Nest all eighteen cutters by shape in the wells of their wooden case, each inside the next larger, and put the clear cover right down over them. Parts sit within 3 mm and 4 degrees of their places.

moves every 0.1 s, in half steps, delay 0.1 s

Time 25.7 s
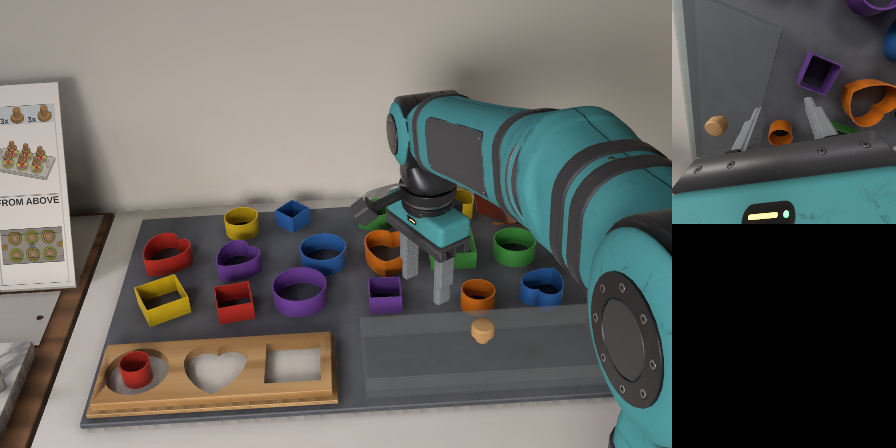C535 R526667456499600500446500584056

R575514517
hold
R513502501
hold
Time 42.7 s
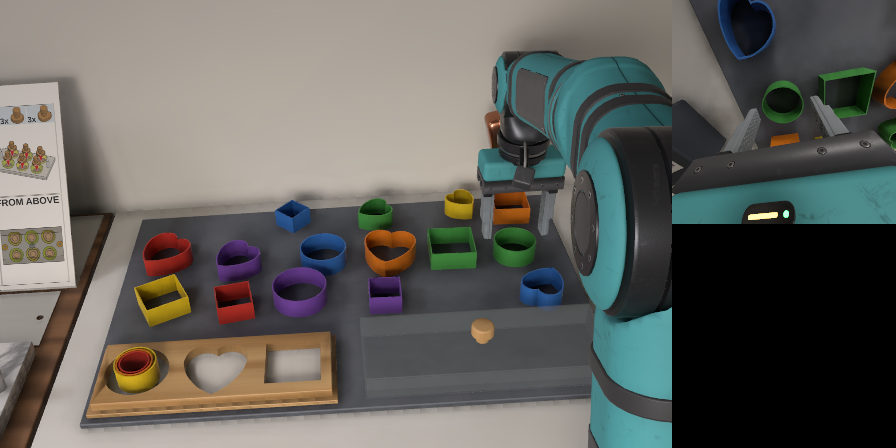C535 R556670487499600500400499495071

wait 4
R498498500
R496498500
hold
R498498498
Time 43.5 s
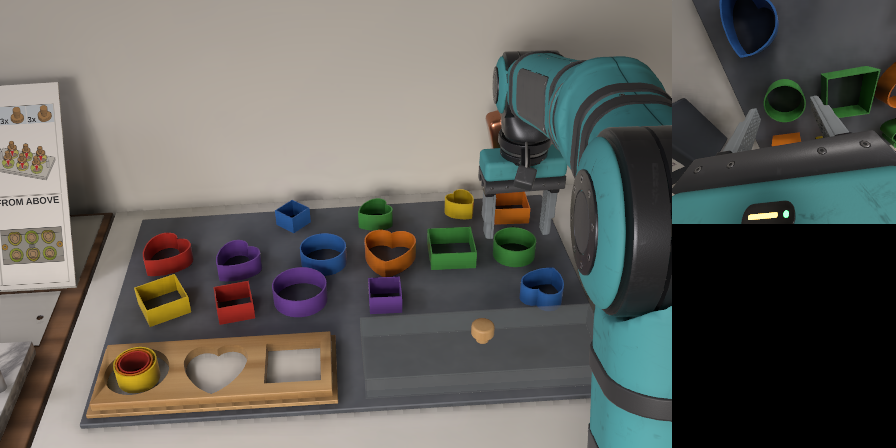C535 R556670487500600500400500495071

hold
hold
R498512498
R498526498
R498532498
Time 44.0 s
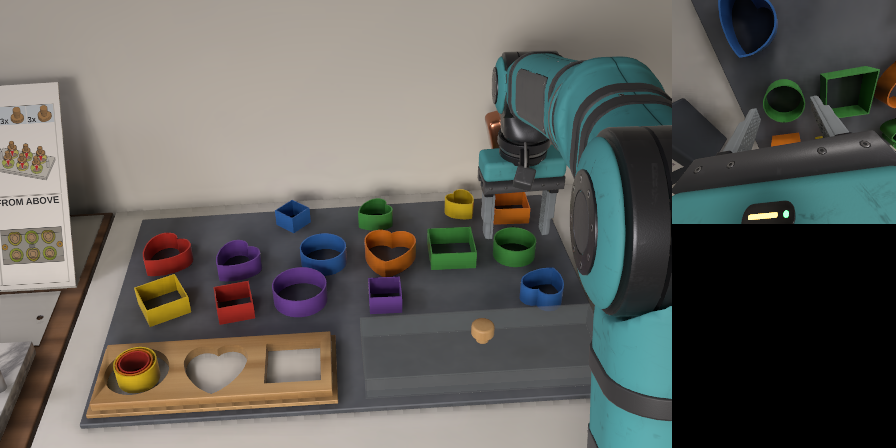C535 R556671487500600500400500495071

R500530500
R500518498
R500510498
hold
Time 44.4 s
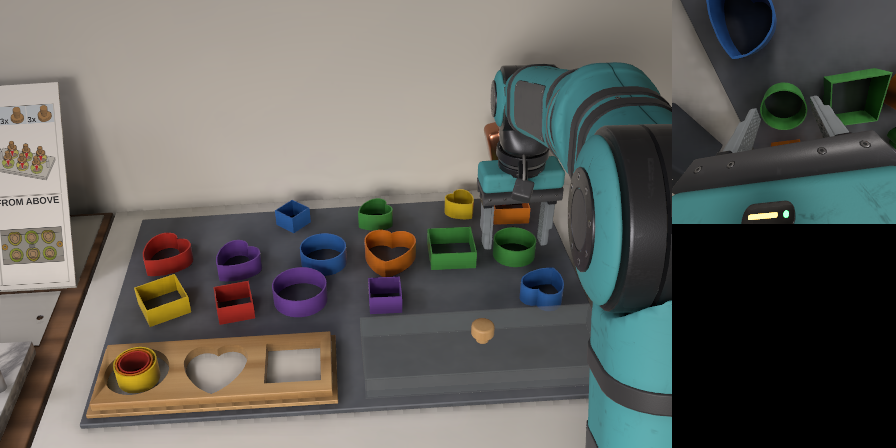C535 R556675487500600500400500495071

hold
hold
hold
R498498498500500500479
hold
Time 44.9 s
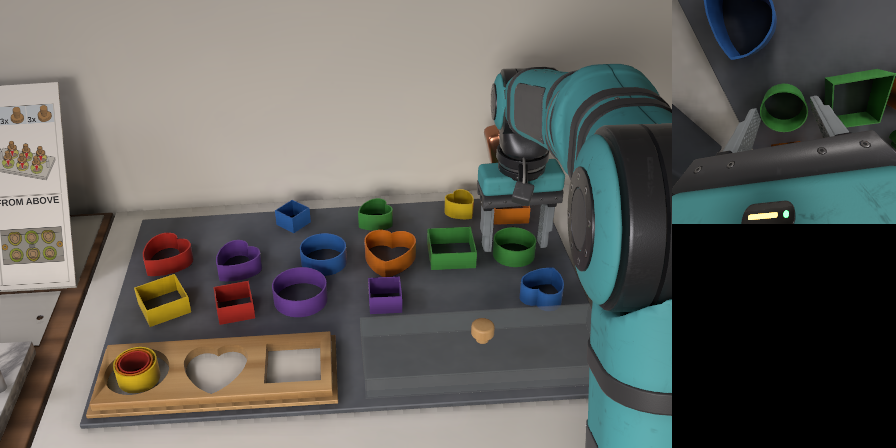C535 R556676487500600500400500495071

hold
hold
R500476498
R500440500
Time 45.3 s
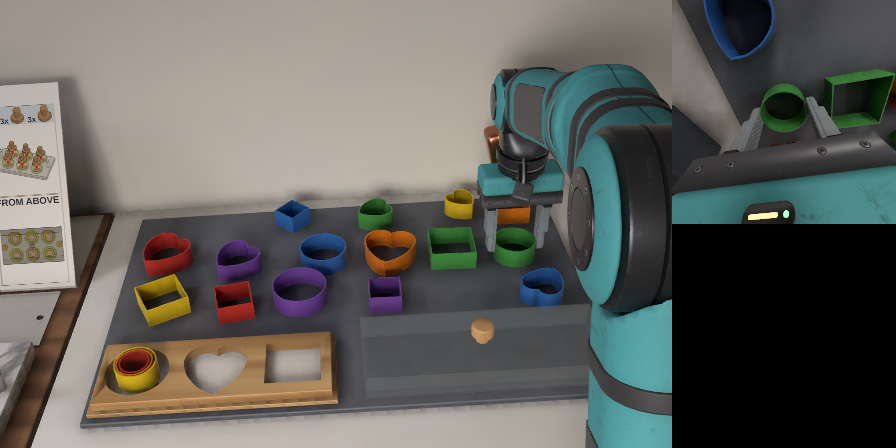C535 R556676487500600500400500495060

R488418493
R467422482
R430446466
R390470450
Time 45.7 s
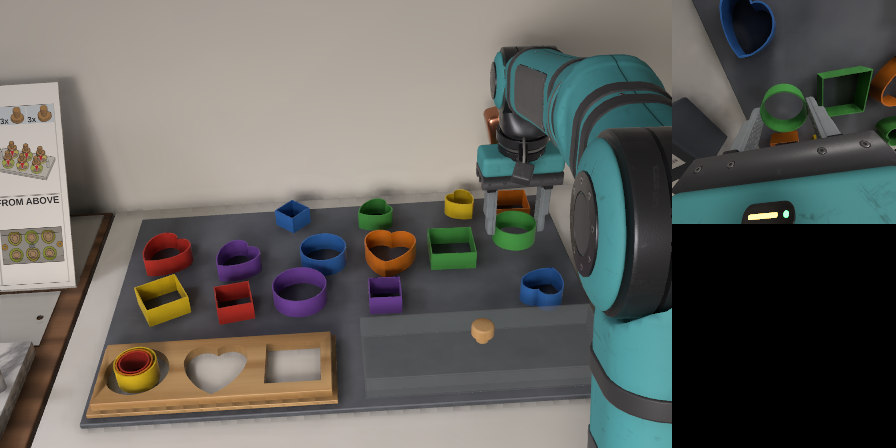C535 R553666486500600500400500495060

R361486437
R343492428
R338496426
R336498423
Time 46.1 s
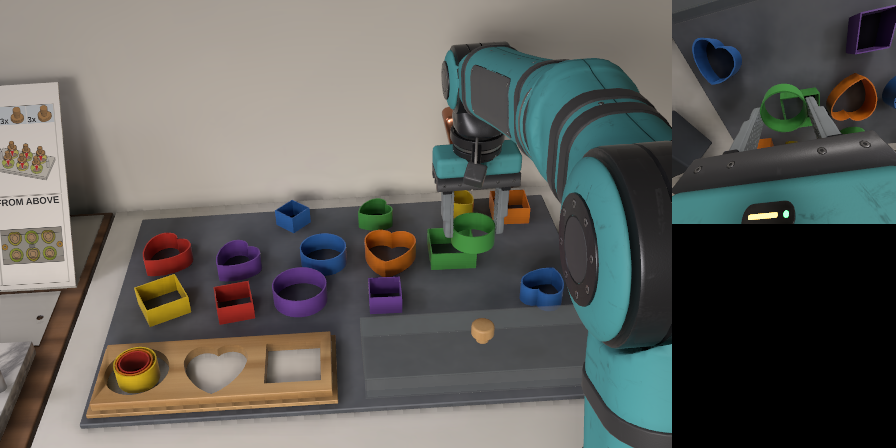C535 R533663477500600500400500495060

R336498423
R336498423
R336496423
R336498424
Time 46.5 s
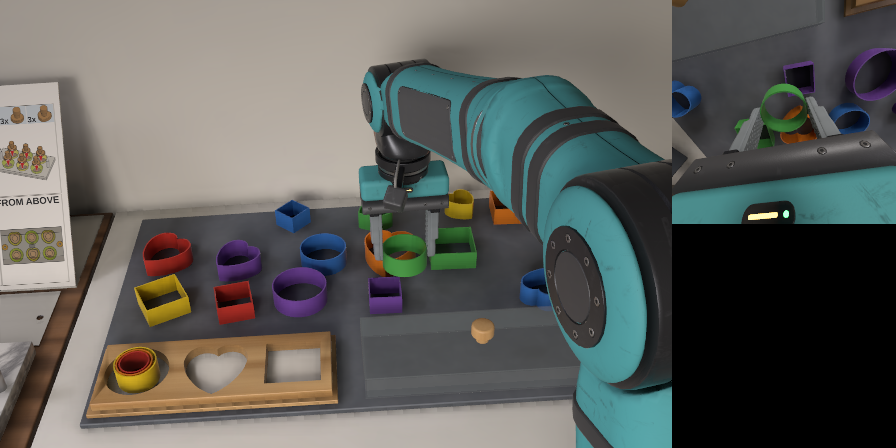C535 R508663466500600500400500495060

R334498423
R334498423
R336498424
R336498423
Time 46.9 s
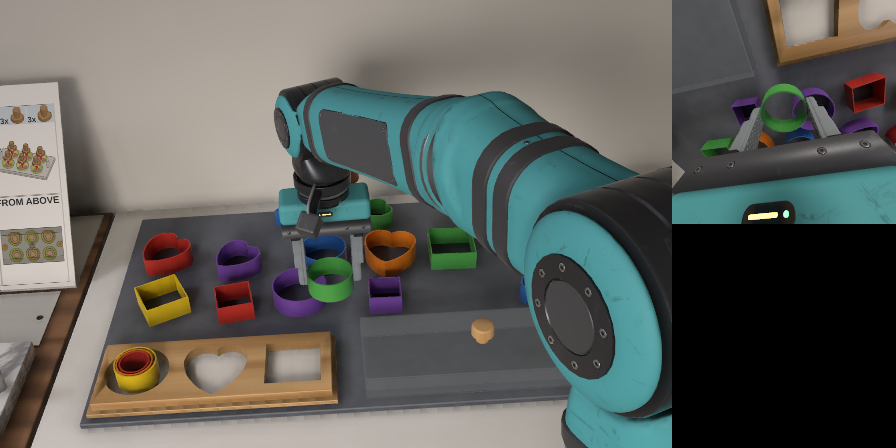C535 R483663454501600500400501495060

R336498425
R336498425
R336498425
R336498424
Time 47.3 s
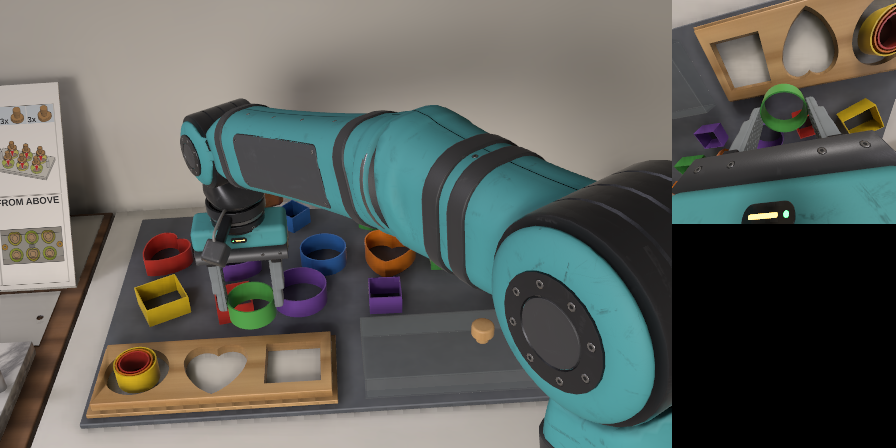C535 R457663443500600500400500495060

R344502426
R357510433
R388516448
R430512468
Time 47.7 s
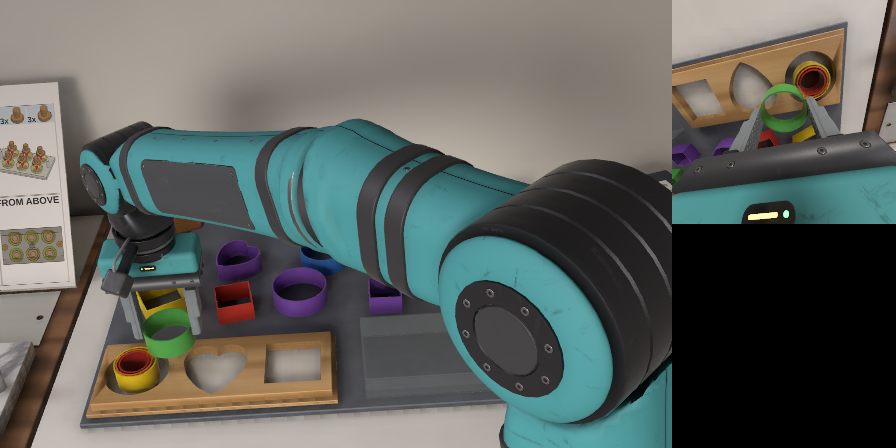C535 R434664432500600500400500495060

hold
R490500493
hold
hold
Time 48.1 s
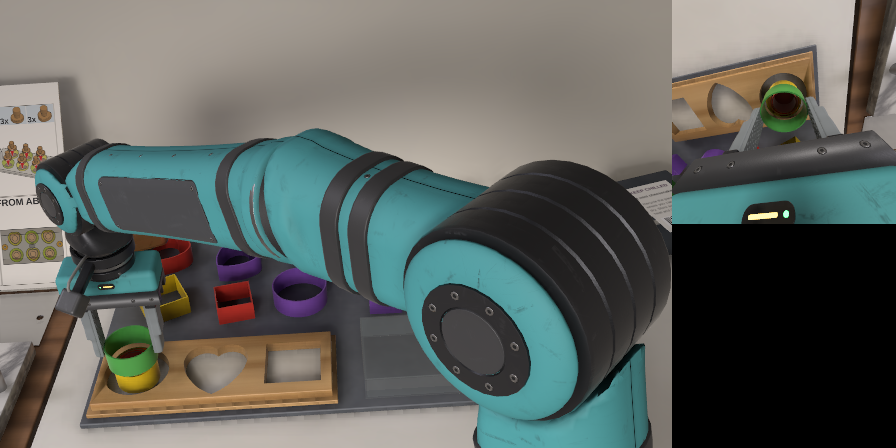C535 R427666429500600500400500495060

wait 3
R504498500
hold
hold
R504504498
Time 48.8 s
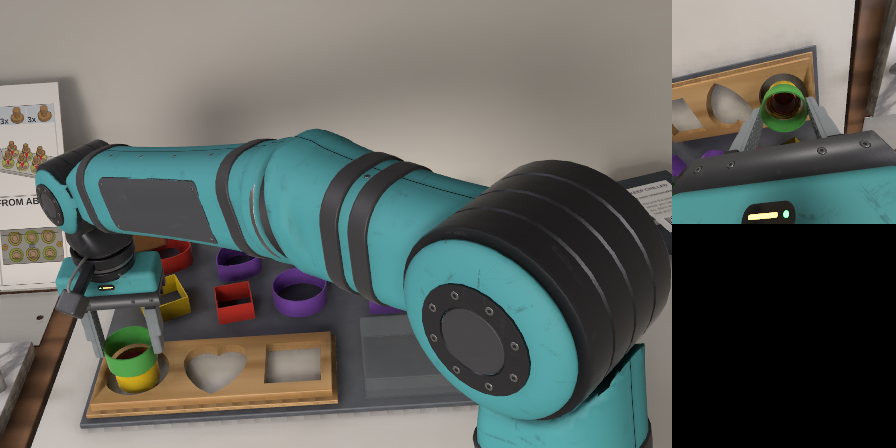C535 R427666430500600500400500495060

R504514498
R504530498
R502540500
R502540500
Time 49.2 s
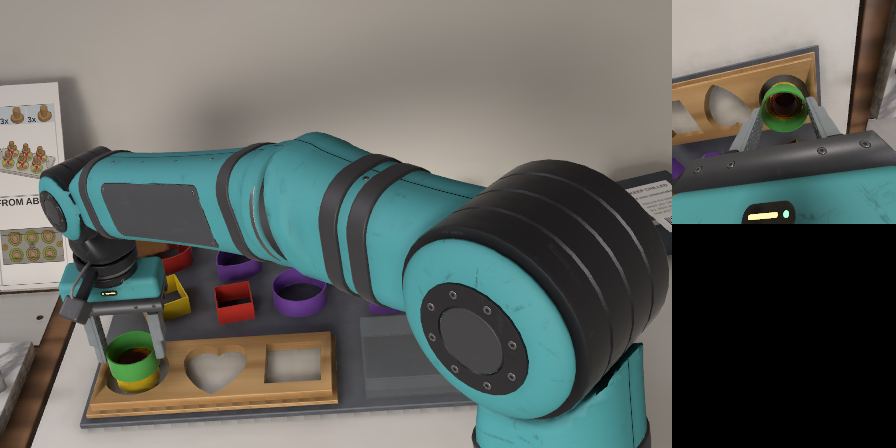C535 R428670429500600500400500495060

R502530500
R502516498
R502506498
hold
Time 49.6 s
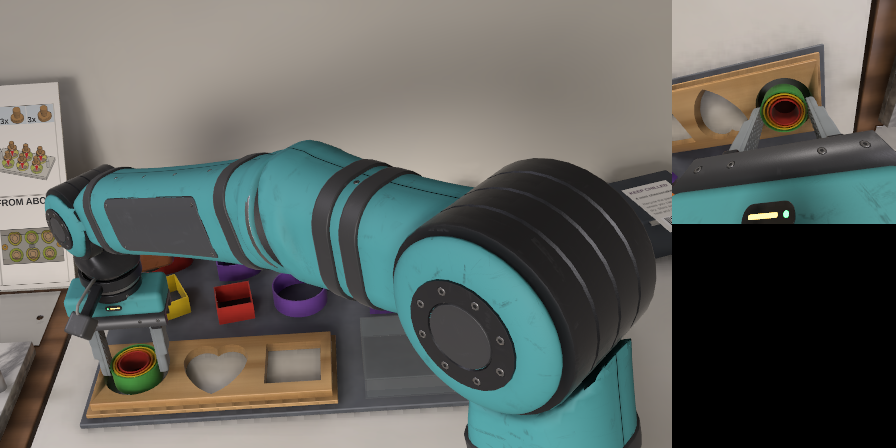C535 R428674430500600500400500495060

hold
R502498498500500500519
hold
hold
hold
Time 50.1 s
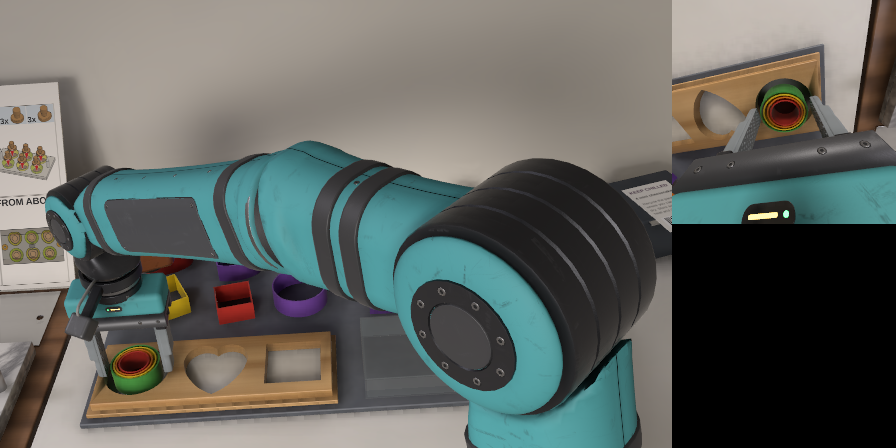C535 R428674430500600500400500495079

R502494498
R502476498
R506456502
R525452523
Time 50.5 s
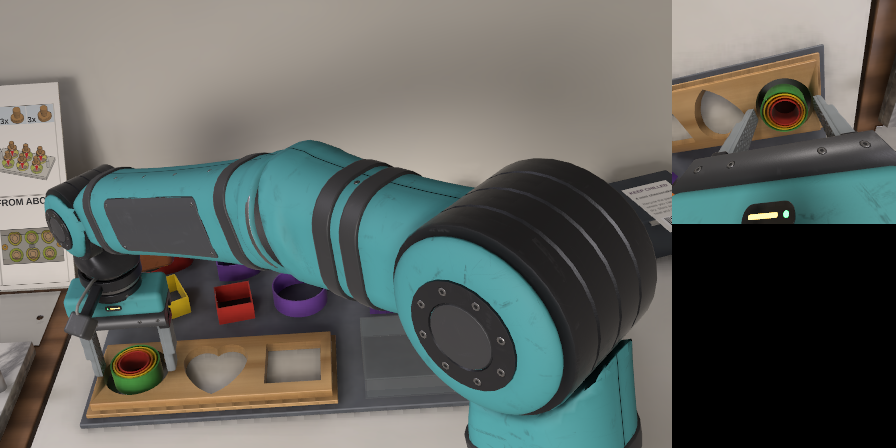C535 R428672430500600500400500495079

R552462549
R580480580
R601490599
R612494612
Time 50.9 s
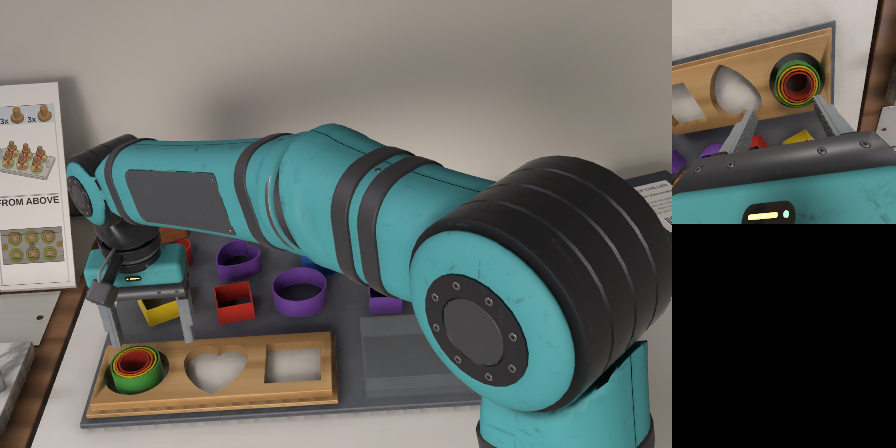C535 R437667439499600499400499495079

R618496614
R620496616
R620498616
R620498618
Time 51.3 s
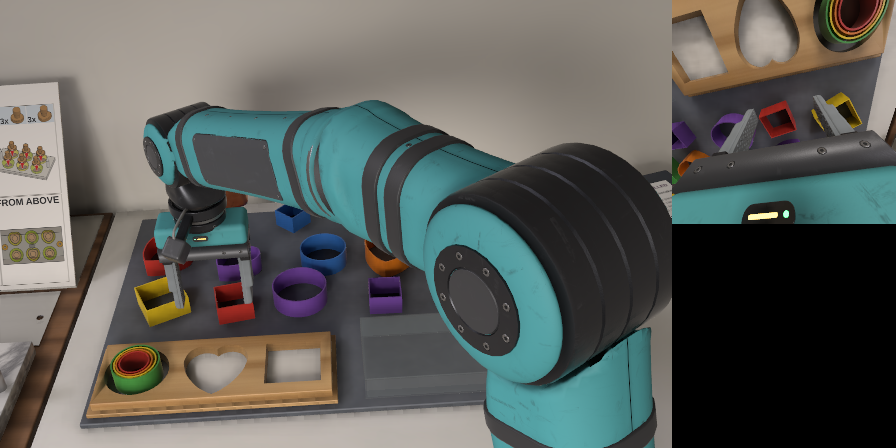C535 R455667457499600499400499495079

R620498618
R622498619
R620498617
R611510606
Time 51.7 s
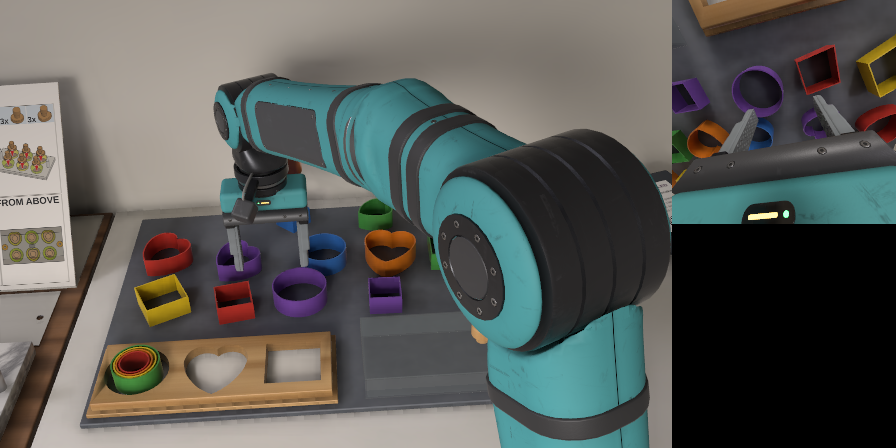C535 R473667475499600499400499495079

R595518593
R567518564
hold
hold
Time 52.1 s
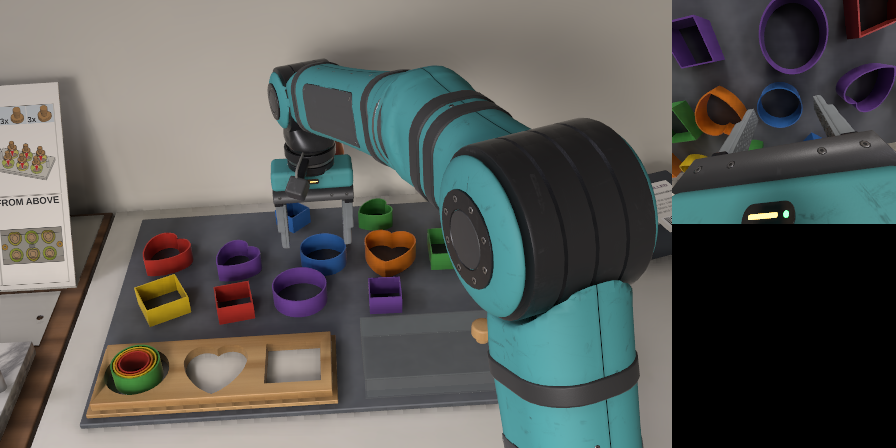C535 R485670487499600499400499495079

hold
hold
hold
R502512500
R502526500502500500500
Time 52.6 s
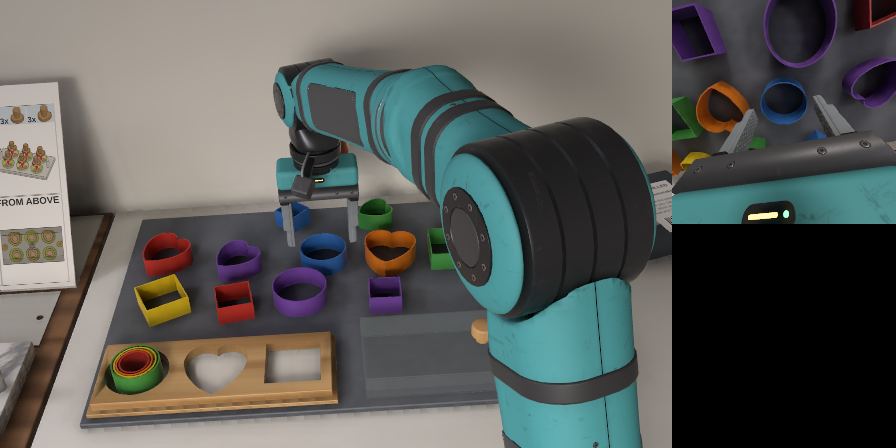C535 R485670488500600500400500495079

R502534500
R502530498
R500518498
hold
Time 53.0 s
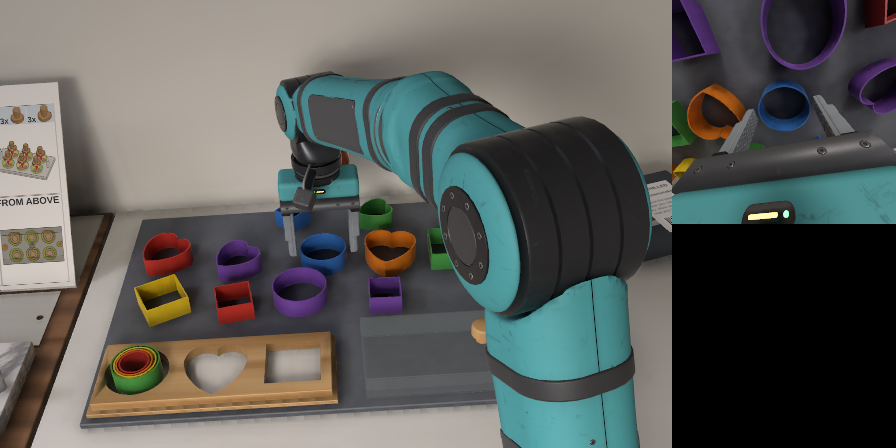C535 R486675488500600500400500495079

hold
hold
R502498498
hold
R502498498500500500479
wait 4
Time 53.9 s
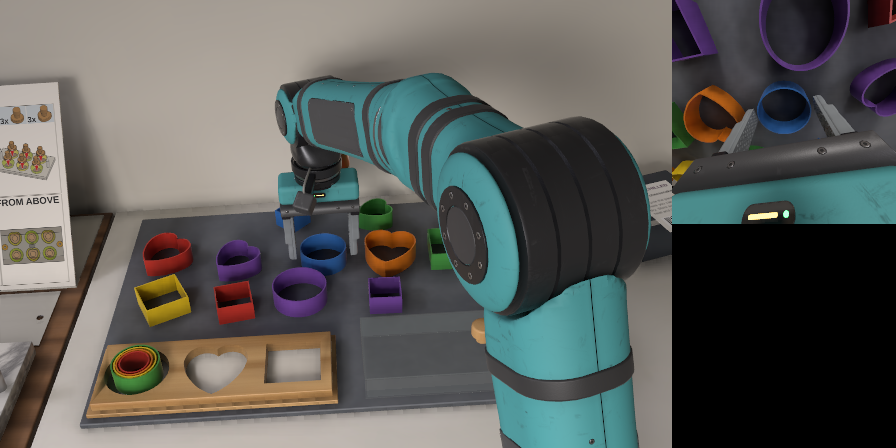C535 R485676488500600500400500495079

hold
hold
hold
R502490498
R502458498
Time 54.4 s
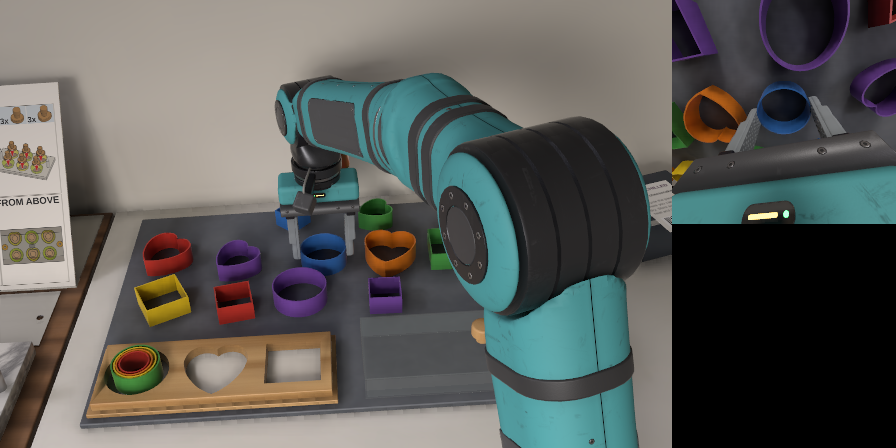C535 R485676488500600500400500495067

R498424494
R477418475
R451432447
R422462420
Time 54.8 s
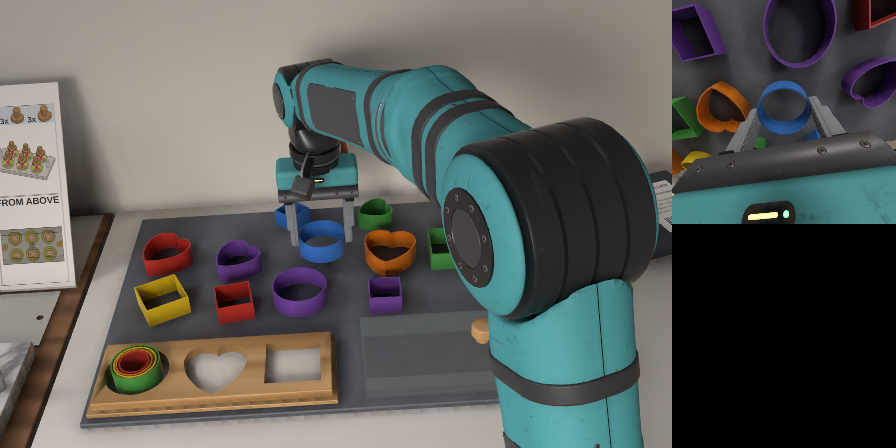C535 R484667486500600500400500495067

R401478399
R389492386
R386496382
R386496380
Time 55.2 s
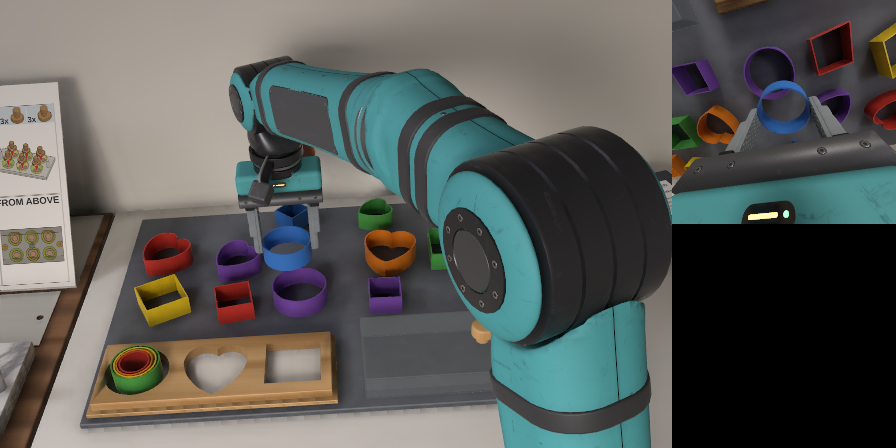C535 R469663472500600501400500495067

R386496380
R386496378
R384498378
R384498378
